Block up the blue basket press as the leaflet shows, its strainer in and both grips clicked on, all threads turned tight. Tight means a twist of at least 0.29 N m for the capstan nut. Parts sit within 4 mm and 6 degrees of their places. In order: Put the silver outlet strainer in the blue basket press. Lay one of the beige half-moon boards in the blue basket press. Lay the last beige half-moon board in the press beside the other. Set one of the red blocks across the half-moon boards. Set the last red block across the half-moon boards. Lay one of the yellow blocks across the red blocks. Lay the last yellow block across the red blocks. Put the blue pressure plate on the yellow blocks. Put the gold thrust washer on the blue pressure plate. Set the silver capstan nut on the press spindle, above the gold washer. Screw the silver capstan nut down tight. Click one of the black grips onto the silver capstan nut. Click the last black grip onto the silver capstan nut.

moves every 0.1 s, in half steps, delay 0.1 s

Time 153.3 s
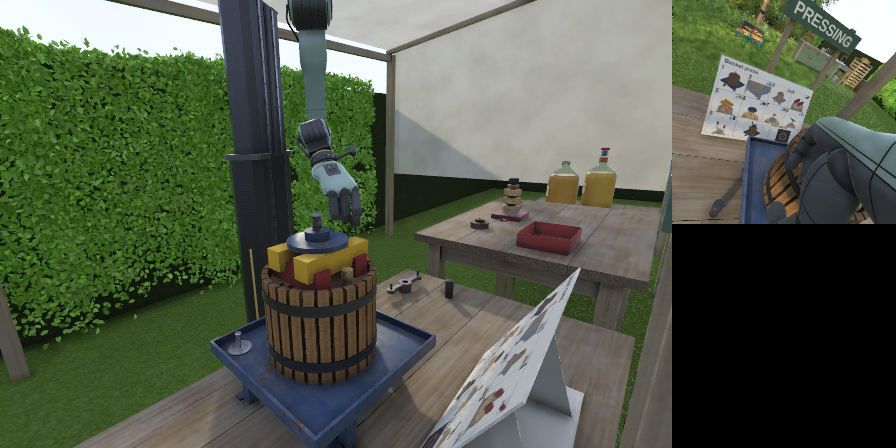C515 R507557447511599501533497406024t522526635i522585630m508553589r487548579e485504559

R510578533499464504500t501494494i499508502
R511578531499464504500t500498495
R511580531497464507500
R512584533497464507500t500500499
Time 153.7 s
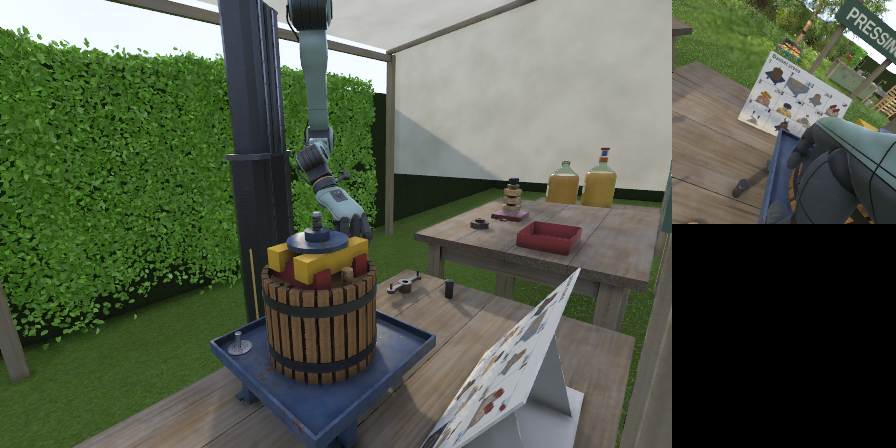C515 R509574454506600502558498419030t522523630i522590630m508553590r487548580e487504559

R512590535499464504500
R512592536498466502500
R512592535496468503500
R513586530496472503500
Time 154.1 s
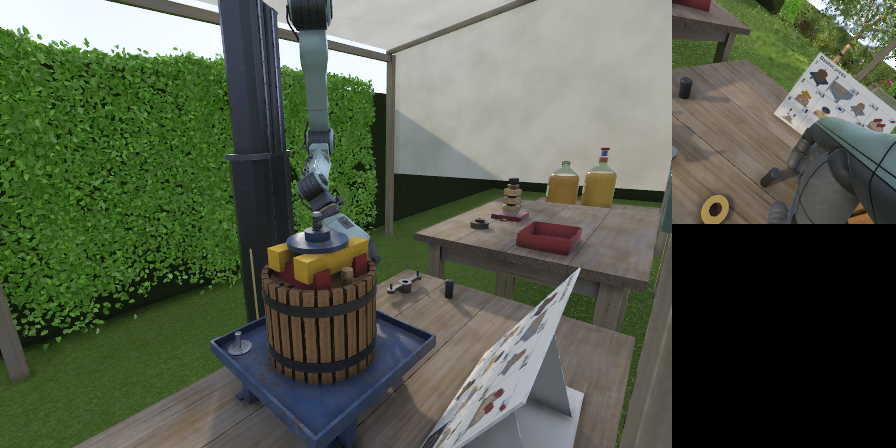C515 R512594462502600502578500437030t522523629i522590631m508553590r487548580e487505556

R510570525498478502500
R507550517498486502500
R503526508
R501506504500498500500
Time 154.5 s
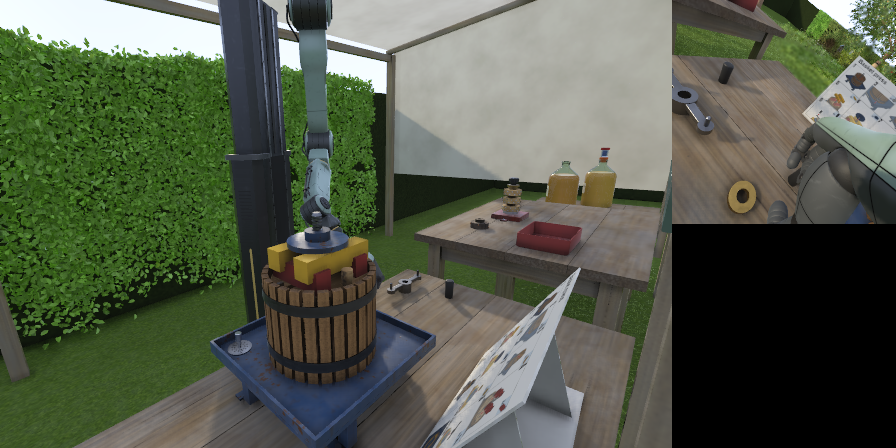C515 R514609467500600500587500450030t522523629i522590631m508553590r487548580e486507550

R500498500
hold
R500504500
R501522504
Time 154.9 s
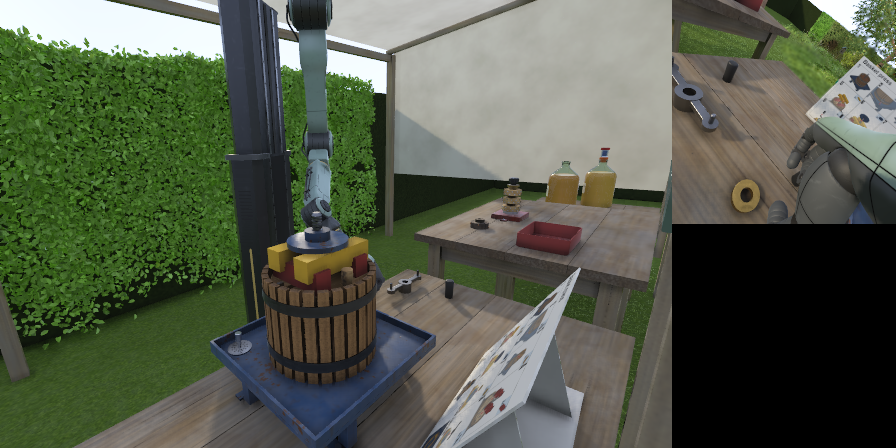C515 R514611467500600500588500452030t522523629i522590631m508553590r487548580e486507550

R504540510
R506552513
R507558515
R506558513
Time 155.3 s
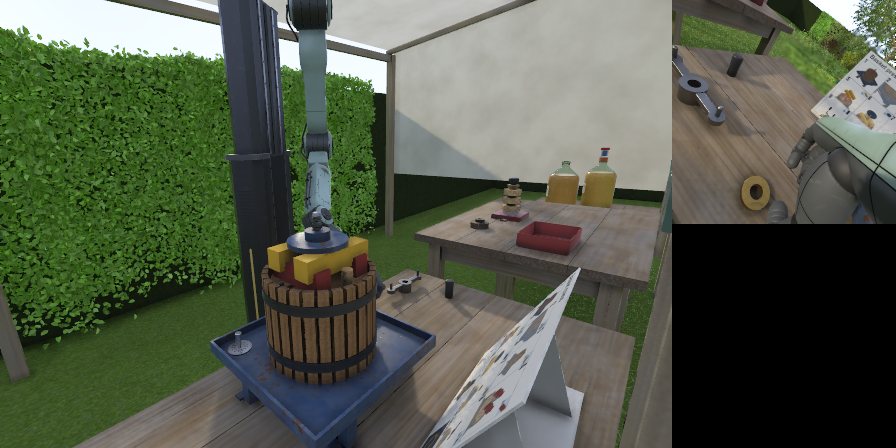C515 R515618469500600500588500452030t522523629i522590631m508553590r487548580e485508547

R506552511
R504540510
R503528508
R503514504
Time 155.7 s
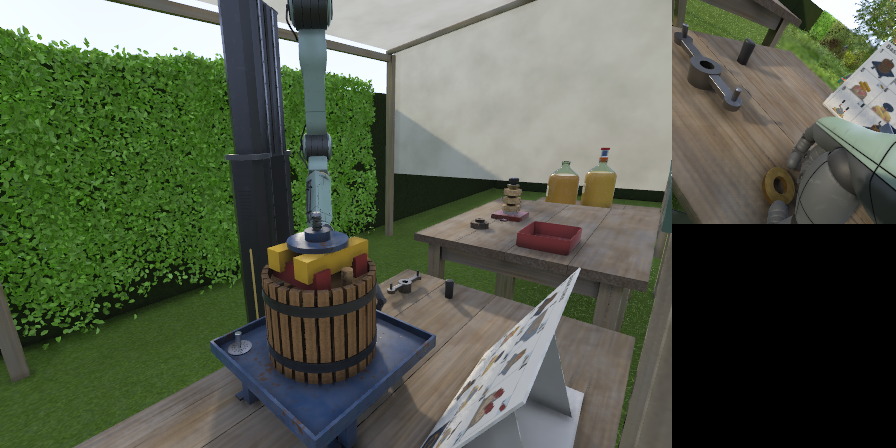C515 R516630472500600500588500452030t522523629i522590631m508553590r487548580e485510540

R500506502
hold
Rt500501500i500499501
Rt500504500i500496501
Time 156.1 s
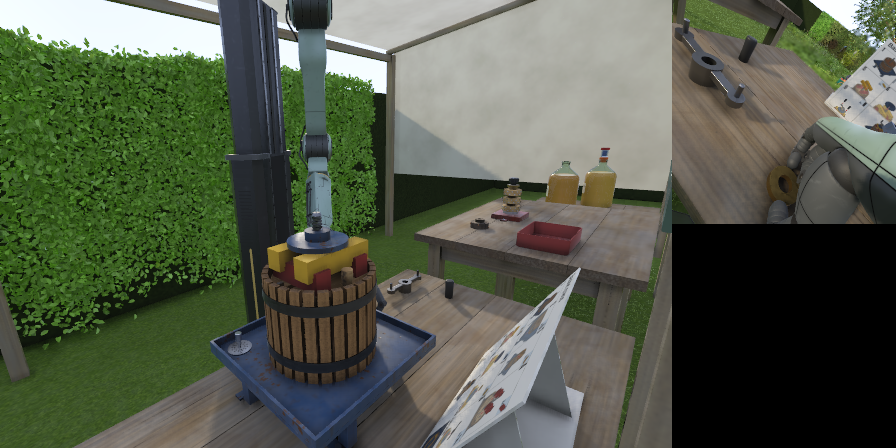C515 R516631472500600499588500452029t522523629i522589629m508553590r487548580e485510539

hold
Rt500504500i500496501
Rt500499500i500500501
Rt500504499i500496500m500500498r500500498
Rt501509498i501491498m500499496r500500496
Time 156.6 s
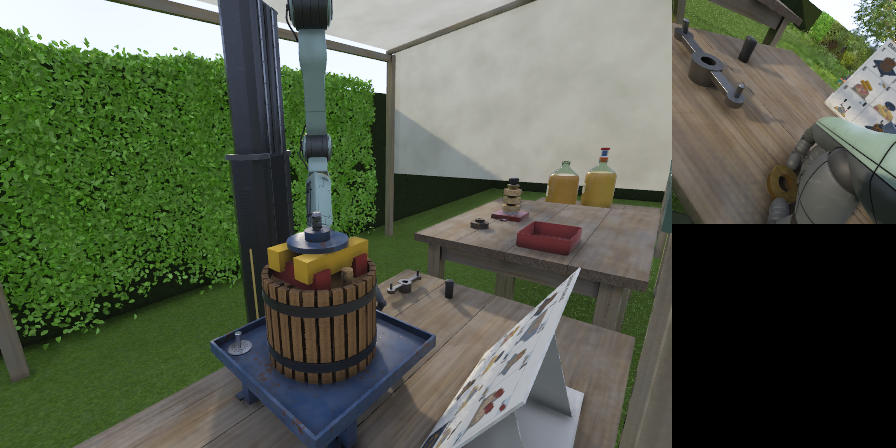C515 R516631472500600499588500452025t522526629i522587630m508553590r487548580e485510539

Rt501513496i502487496
Rt501512497m500500496r500500496
Rt502513497i502488497m500500496r500500497
Rm500500496r500500497
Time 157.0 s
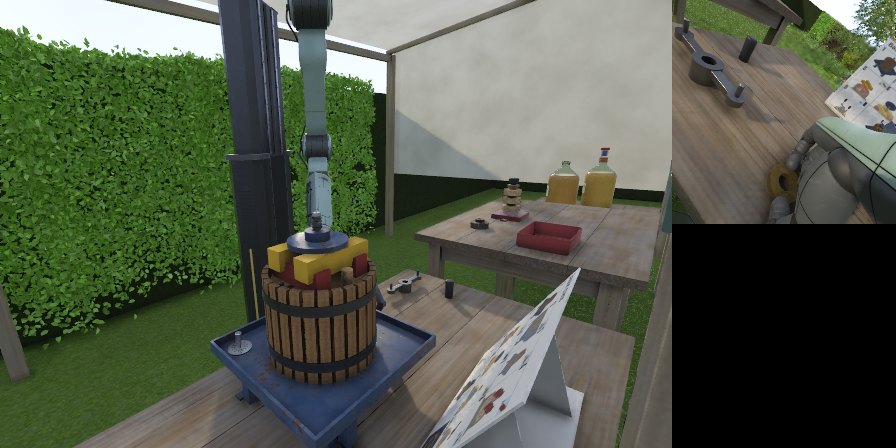C515 R516632472500600500588500452022t522527628i523585629m508552586r487548576e485510539

Rm500500496r500501497
Rm500500496r500501497
R500498502
R498474498m501500497r500501497
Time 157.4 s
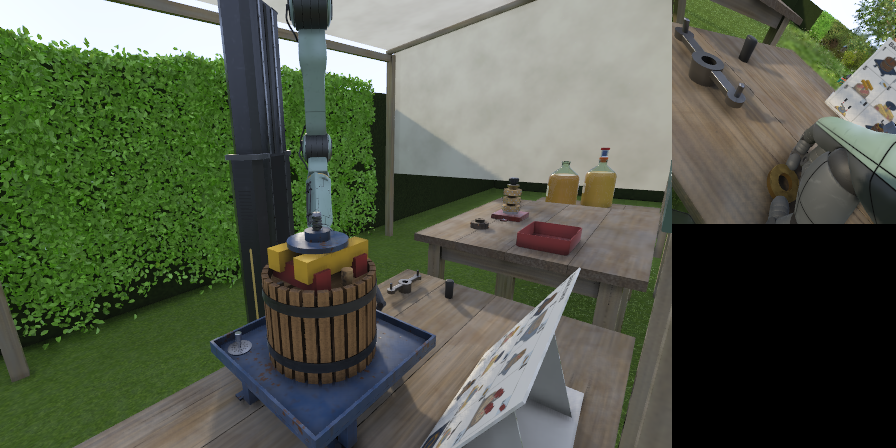C515 R516631472500600500588500452022t522528629i523586629m508552580r487549572e485510539

R496446490
R495422481t501514495i502487495m500501498r500501498
R491406473r500501498
R488400465
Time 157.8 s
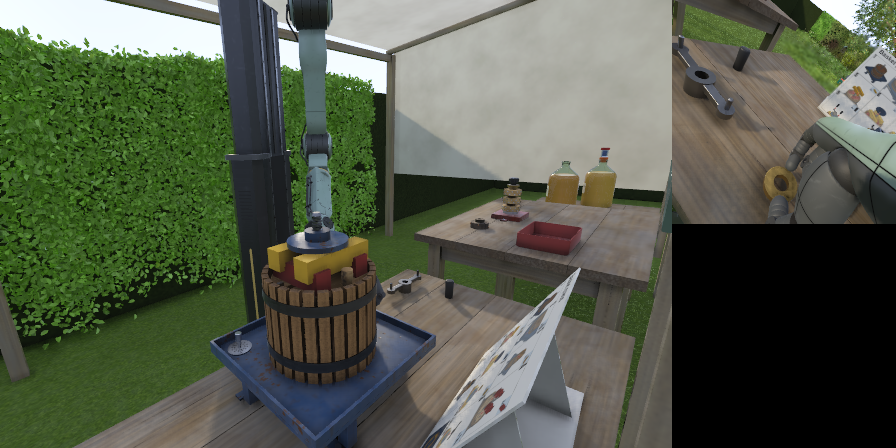C515 R516623471500600500588500452022t523528629i523585630m509552577r487550569e485508546

R486402464m500501499r500501499
R485402460
R485404460
R485404458
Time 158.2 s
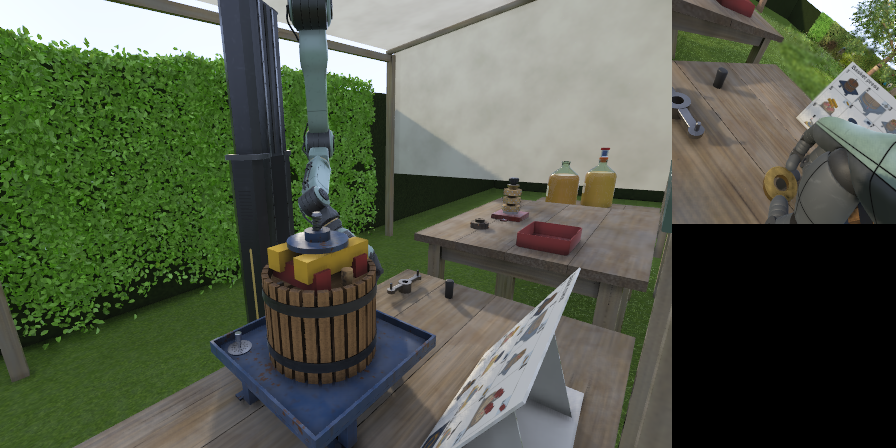C515 R513602463500600499588500452022t523528629i523585630m508554576r487551567e487507551

R485404456502500500500
R485404456
R484406454502502500500
R482408452502510500500
